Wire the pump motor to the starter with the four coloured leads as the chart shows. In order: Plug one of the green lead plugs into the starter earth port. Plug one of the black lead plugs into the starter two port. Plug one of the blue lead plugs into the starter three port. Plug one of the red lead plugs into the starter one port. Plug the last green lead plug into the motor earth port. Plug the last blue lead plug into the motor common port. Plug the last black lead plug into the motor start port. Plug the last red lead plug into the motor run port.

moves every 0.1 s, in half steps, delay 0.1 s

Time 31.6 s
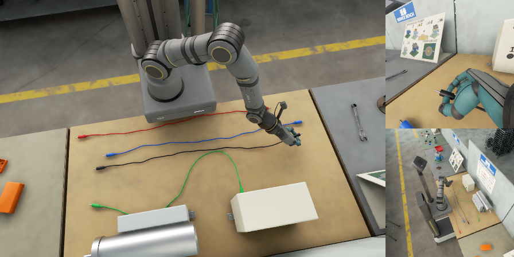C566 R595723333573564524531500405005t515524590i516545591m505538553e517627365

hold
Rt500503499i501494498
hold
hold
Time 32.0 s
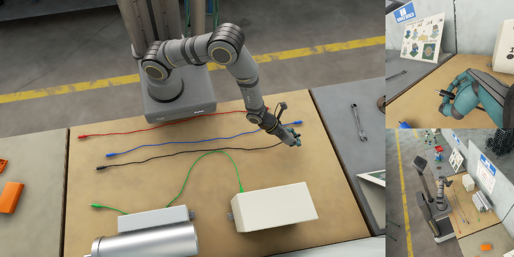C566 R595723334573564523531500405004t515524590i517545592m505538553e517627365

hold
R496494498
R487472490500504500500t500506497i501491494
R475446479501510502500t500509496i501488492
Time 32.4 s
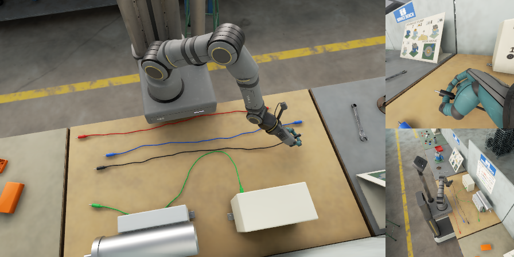C566 R595723334573564523531500405004t515525591i517545593m505538553e516626366

R462430468502524503500
R454428465504534505500t501509495
R452440464504542505500
R454454467502546506500t501511494i503486490
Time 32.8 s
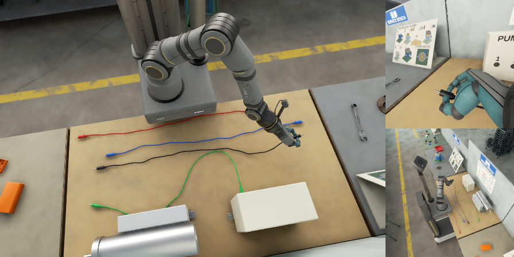C566 R588711328575566512515502401003t515525591i516545593m505538553e510617370

R455466469502548506500t501513492i503484487
R458474472503548508500t501516491i504482485
R459480474505548506500t502518489i505480483e503496562
R463484476505548506500t502520488i505479481
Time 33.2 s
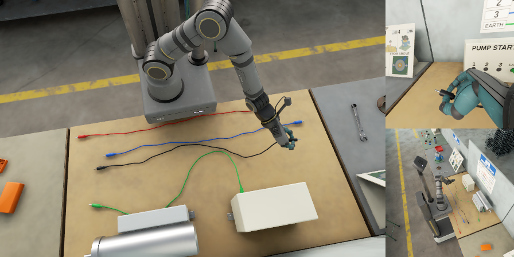C566 R582707323573568496491504400003t515525591i516545593m505538553e508614379

R464488477504548505500t502521487i506478480
R464490477502546506500
R464492477502548506500
R463494476505548506500t501517489i505480483
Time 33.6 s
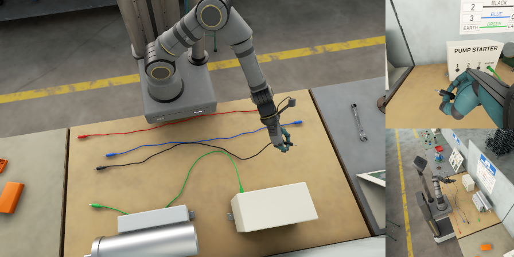C566 R575704318567571476462505408003t515526591i516545593m505538553e509614385

R464496477505548506500t501512492i504483487m500501498
R464498477505548506500t500508495i503487491
R465500479505548506500m500500499
R467500478505548506500m500500501
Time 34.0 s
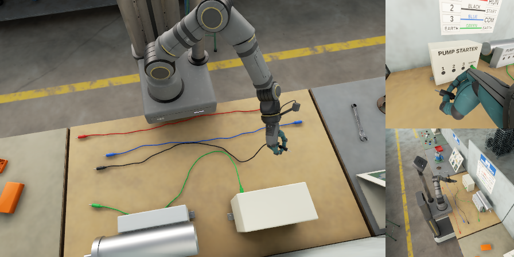C566 R570704315557573463441505420003t515526591i515545593m505539551e510615382

R466500476505548506500
R466500473505546506500
R466500473505546506500e522524483
R468502472503546508500
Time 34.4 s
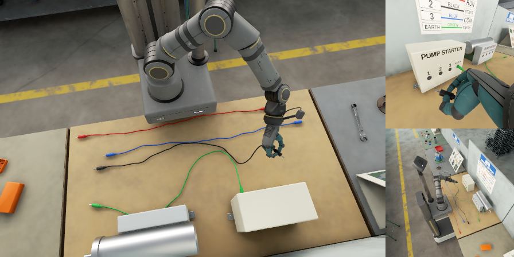C566 R564704310541576450419504441004t515526591i516545593m505538552e512618379

R468502472503548508500
R469504471503548508500
R470508468504546505500
R472512464504544505500
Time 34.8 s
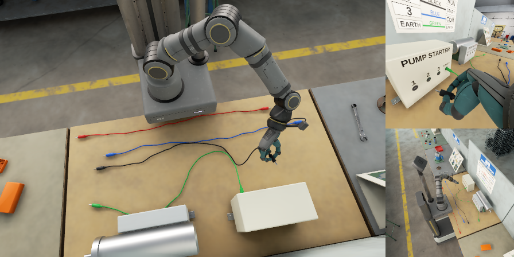C566 R558705305523579443406502465004t515526591i516545593m505538552e517623375

R475522459504538505500
R483532452504532505500
R490544449502520503500e517558451
R497548451e514556453
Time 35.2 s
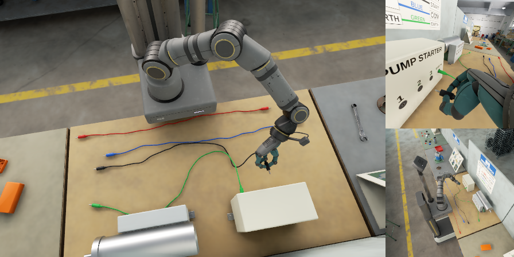C566 R555709299510580441401500483004t515526591i516545593m505538552e521632367

R501542456500504500500
R503532465
R503518478
hold
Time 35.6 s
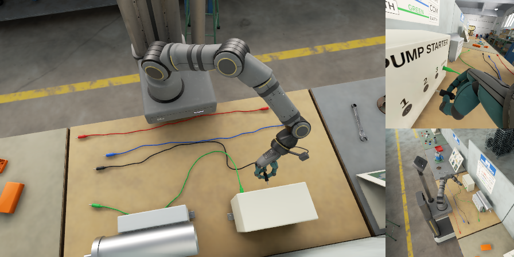C566 R555716292508580441401499486004t515526591i516545593m505538552e522639362

hold
hold
hold
hold
hold
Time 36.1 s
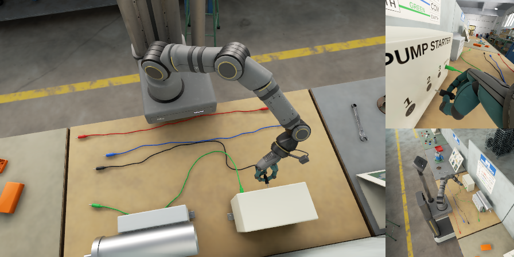C566 R556716291508580441401499486004t515526591i516545593m505538552e522639362

R499498493496502498500
R500498487493502498500
R502498483492504499500
R502498483
R502498486
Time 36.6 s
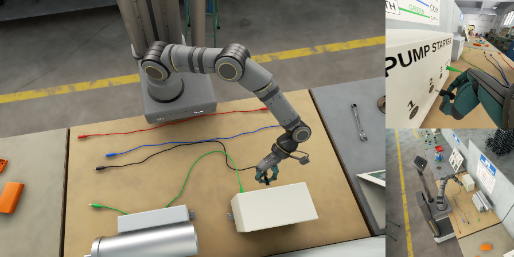C566 R556716289507578438401500488004t515526591i516545593m505538552e523641361

R499498486
R502498486
R502498486500502500500
R504500486500504500500
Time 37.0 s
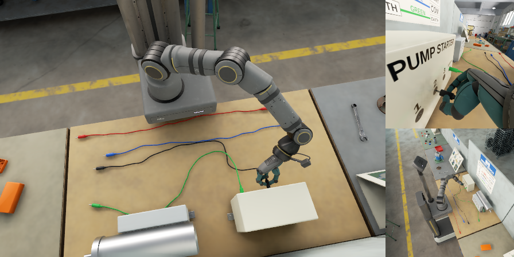C566 R556716287507578438401499488003t515526591i516545593m505538552e523643360

R503500485500506500500t500509495i503486489
R506500482t501511494i504484487
R505500481499506498500t501513493i504482485e497524477
R505500481t502516491i505480483
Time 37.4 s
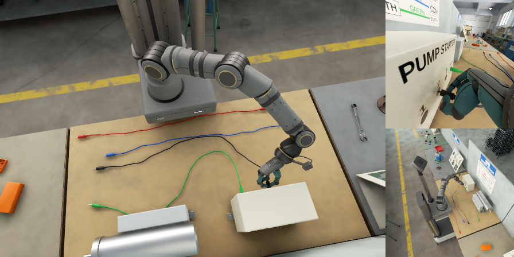C566 R557716285505578438400499491003t514526590i515546593m505538552e523647358

R505498478t502517490i505478481
R506498475t503519488i506477478
R506498475500500500500t504519489i506477479
Rt505520488i506477480
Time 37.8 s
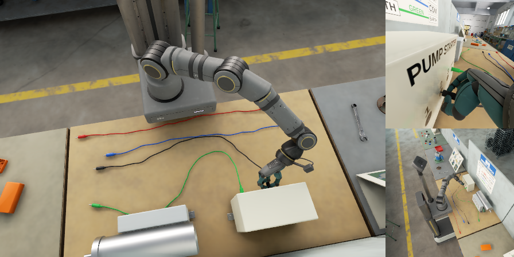C566 R557716284504578437400499493003t512527590i515546593m505538552e522649355

hold
R502498496
R498498507
R497498510
